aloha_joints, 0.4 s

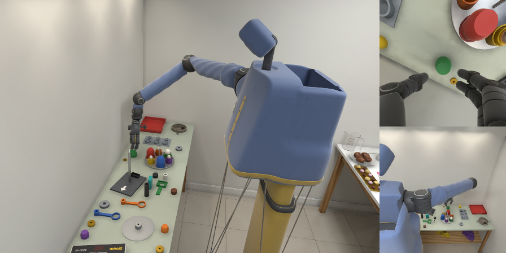R joints 85 60 -121 85 -47 0 4, 756 -576 879, 12 6 -99, -37 93 1, 65, tips 0 -44 176, 15 43 178, -15 43 178. Torso joints 922. Base. Camera 406 1218 1979, -3 -89 -46, -100 -1 8
[1.488, 1.048, -2.106, 1.481, -0.826, 0.001, 0.065, 0.43, 0.000, -0.044, 0.176, 0.015, 0.043, 0.178, -0.015, 0.043, 0.178, 0.922, 0.000, 0.000, 0.000]

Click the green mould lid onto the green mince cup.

[1.405, 0.994, -2.134, 1.403, -0.730, 0.000, 0.051, 0.43, 0.000, -0.045, 0.176, 0.015, 0.044, 0.178, -0.015, 0.044, 0.178, 0.922, 0.000, 0.000, 0.000]
